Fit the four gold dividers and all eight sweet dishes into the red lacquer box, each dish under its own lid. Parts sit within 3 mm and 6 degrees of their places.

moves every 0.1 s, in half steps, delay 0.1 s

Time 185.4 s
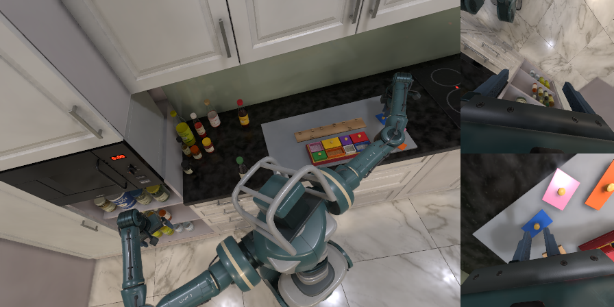C555 R647766455499600500477500403025e615720388 L377733311500600500417500444110e396693240

R504542502
R504546500
R500536500500500500474
R500518500
R500506500
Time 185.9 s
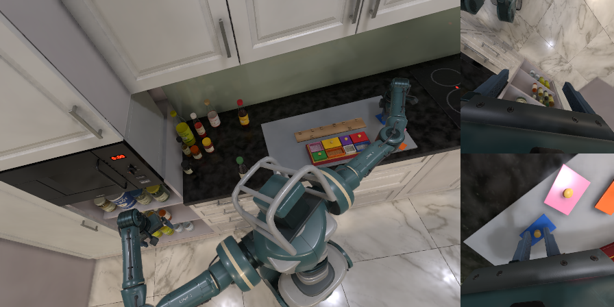C555 R648774455500600500477500403022e615721388 L377733311500600500417500444110e396693240

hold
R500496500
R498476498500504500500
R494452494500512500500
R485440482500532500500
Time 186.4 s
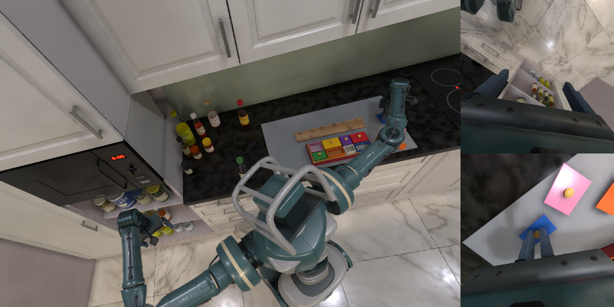C555 R647773455500600500476500403012e615721388 L377733311500600500417500444110e396693240

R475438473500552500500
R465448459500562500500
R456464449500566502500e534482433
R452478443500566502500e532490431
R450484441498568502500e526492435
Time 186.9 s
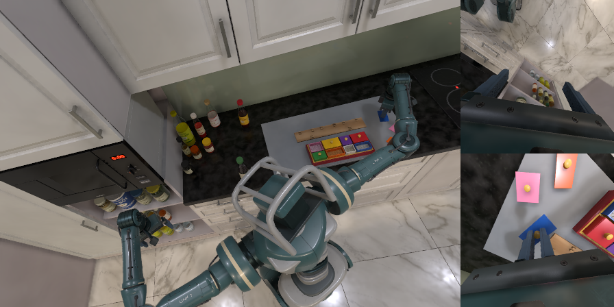C555 R640759447500600501436501423012e622716375 L377733311500600500417500444110e396693240

R448492442498566502500
R448498440500568502500
R448500442500568502500
R448500442500568502500
R448502442498568502500
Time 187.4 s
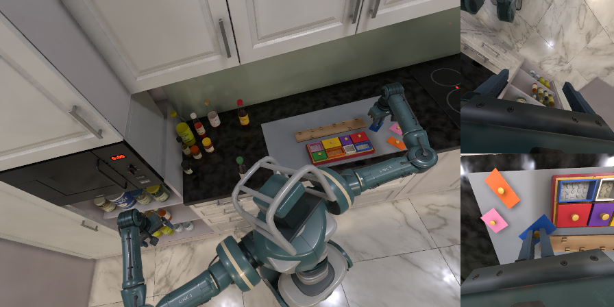C555 R626757432500600501403500475012e627713357 L377733311500600500417500444110e396693240

R448504442500566502500
R446508440500562502500
R450510443500554502500
R463518459500534502500
R479524475498514502500
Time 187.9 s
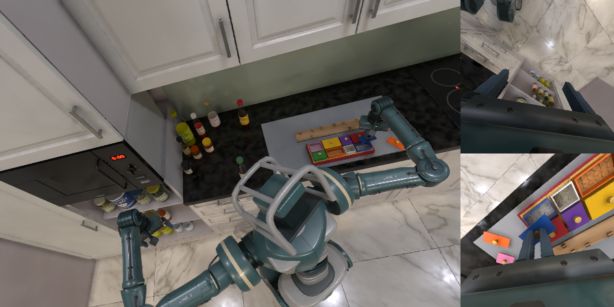C555 R612758416500600501405500532012e628711343 L377733311500600500417500444110e396693240

R492518490
R498508498500500500500
Re500506502
R500500500
hold
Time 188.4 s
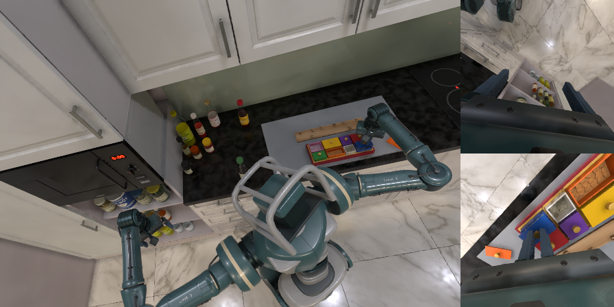C555 R609762413499600501407499538012e628711340 L377733311500600500417500444110e396693240

hold
hold
R500502500
R500506500
R500508500
R500508500
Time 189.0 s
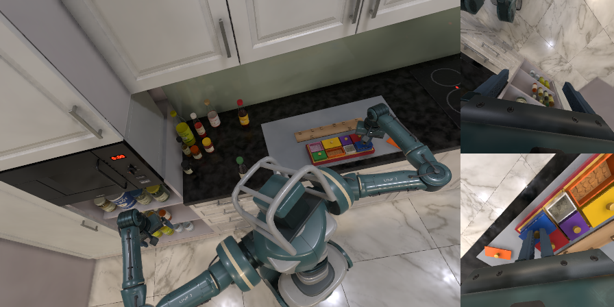C555 R609762413499600501407499538012e628711340 L377733311500600500417500444110e396693240

R500508500
R500508500
R500510500
R502510500
R502506500
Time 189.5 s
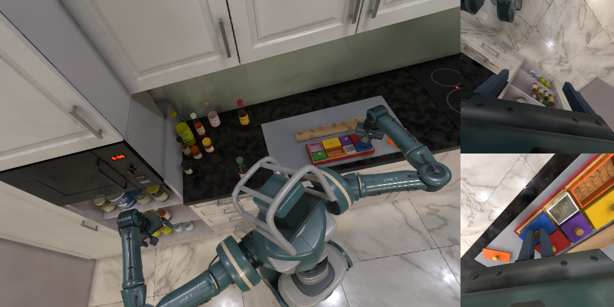C555 R609765413500600501407499538012e628711340 L377733311500600500417500444110e396693240

R500502500500502500500
hold
hold
hold
R500500500500500500514
hold
